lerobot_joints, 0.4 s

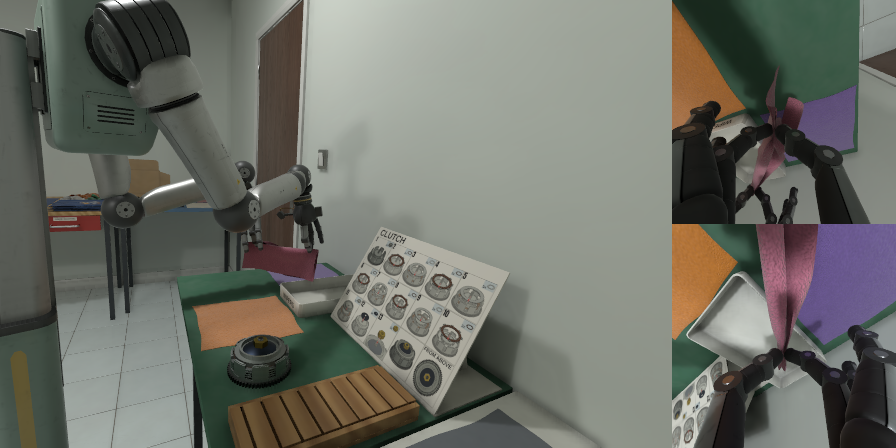R joints 28 -5 -28 78 -12 -100 1, 601 -32 160, 17 -11 -98, 79 61 6, 0, tips 0 -10 144, 23 78 145, 0 8 145, -23 77 145. L joints 1 -10 -3 111 -19 -102 -110, 493 121 160, 18 -11 -98, 64 76 3, 1, tips 0 -1 143, 23 -78 145, 0 -20 145, -23 -77 145. Torso joints 905. Base. Camera -93 -880 458, 68 71 -19, 73 -68 7
{"right_j1.pos": 27.8, "right_j2.pos": -5.4, "right_j3.pos": -27.5, "right_j4.pos": 78.2, "right_j5.pos": -11.9, "right_j6.pos": -99.8, "right_j7.pos": 1.3, "right_grip.pos": 0, "right_thumb_x.pos": 0.0, "right_thumb_y.pos": -10.1, "right_thumb_z.pos": 144.2, "right_index_x.pos": 23.0, "right_index_y.pos": 77.9, "right_index_z.pos": 144.7, "right_middle_x.pos": 0.0, "right_middle_y.pos": 7.6, "right_middle_z.pos": 145.4, "right_ring_x.pos": -23.0, "right_ring_y.pos": 77.4, "right_ring_z.pos": 145.1, "left_j1.pos": 1.2, "left_j2.pos": -9.9, "left_j3.pos": -3.3, "left_j4.pos": 110.8, "left_j5.pos": -18.8, "left_j6.pos": -102.0, "left_j7.pos": -109.8, "left_grip.pos": 1, "left_thumb_x.pos": 0.0, "left_thumb_y.pos": -1.1, "left_thumb_z.pos": 143.0, "left_index_x.pos": 23.0, "left_index_y.pos": -77.6, "left_index_z.pos": 144.9, "left_middle_x.pos": 0.0, "left_middle_y.pos": -19.9, "left_middle_z.pos": 145.5, "left_ring_x.pos": -23.0, "left_ring_y.pos": -77.4, "left_ring_z.pos": 145.1, "t1.pos": 904.8, "forward.pos": 0.0, "left.pos": 0.0, "turn_left.pos": 0.0}

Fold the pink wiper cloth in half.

{"right_j1.pos": 24.0, "right_j2.pos": -5.8, "right_j3.pos": -30.7, "right_j4.pos": 83.7, "right_j5.pos": -6.9, "right_j6.pos": -102.9, "right_j7.pos": 9.6, "right_grip.pos": 0, "right_thumb_x.pos": 0.0, "right_thumb_y.pos": -4.7, "right_thumb_z.pos": 142.0, "right_index_x.pos": 23.0, "right_index_y.pos": 78.1, "right_index_z.pos": 145.2, "right_middle_x.pos": 0.0, "right_middle_y.pos": -1.3, "right_middle_z.pos": 141.5, "right_ring_x.pos": -23.0, "right_ring_y.pos": 77.4, "right_ring_z.pos": 145.1, "left_j1.pos": 0.9, "left_j2.pos": -9.5, "left_j3.pos": 0.7, "left_j4.pos": 112.3, "left_j5.pos": -17.2, "left_j6.pos": -104.8, "left_j7.pos": -124.0, "left_grip.pos": 0, "left_thumb_x.pos": 0.0, "left_thumb_y.pos": -5.7, "left_thumb_z.pos": 140.3, "left_index_x.pos": 23.0, "left_index_y.pos": -78.0, "left_index_z.pos": 144.8, "left_middle_x.pos": 0.0, "left_middle_y.pos": -12.1, "left_middle_z.pos": 143.2, "left_ring_x.pos": -23.0, "left_ring_y.pos": -78.1, "left_ring_z.pos": 145.1, "t1.pos": 904.7, "forward.pos": 0.0, "left.pos": 0.0, "turn_left.pos": 0.0}
